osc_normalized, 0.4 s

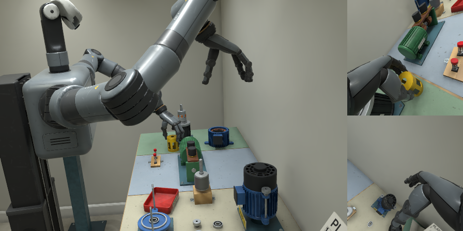R 541 -181 478, 0 0 -100, 100 0 0, 96, tips 17 -13 122, 29 106 123, 6 107 125, -18 107 121. L 451 454 68, 1 0 -100, -79 61 -1, 51, tips 17 -14 123, 27 -81 124, 6 -82 124, -13 -40 62. Camera 260 -1090 668, 13 95 -30, 99 -15 -7

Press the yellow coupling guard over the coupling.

[0.000, 0.000, 0.000, 0.000, 0.000, 0.000, -1.00, 0.000, 0.000, 0.000, 0.000, 0.000, 0.000, 0.000, 0.000, 0.000, 0.000, 0.000, 0.000, 0.001, 0.001, 0.165, 0.000, 0.000, 0.000, 0.25, -0.005, -0.010, -0.001, 0.000, 0.000, 0.000, 0.000, -0.006, -0.001, 0.000, 0.000, -0.019]
